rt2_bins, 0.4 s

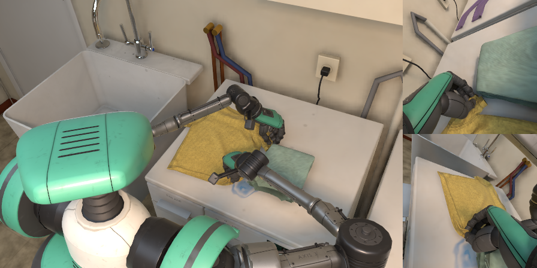R 451 -53 864, 4 4 -100, 65 76 6, 0, tips 15 46 121, 21 59 125, 4 56 123, -13 55 121, -28 57 109. L 642 -94 865, -2 2 -100, -57 82 3, 0, tips 16 -43 122, 21 -58 125, 4 -56 124, -13 -54 122, -28 -56 109. Base. Camera -197 -417 1831, 57 40 -71, 50 -86 -9

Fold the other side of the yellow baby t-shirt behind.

0 128 128 129 127 128 130 254 128 130 127 128 127 128 128 127 129 128 127 128 128 127 128 128 128 130 128 128 128 255 128 128 128 128 128 128 128 128 128 128 129 128 128 129 128 128 128 128
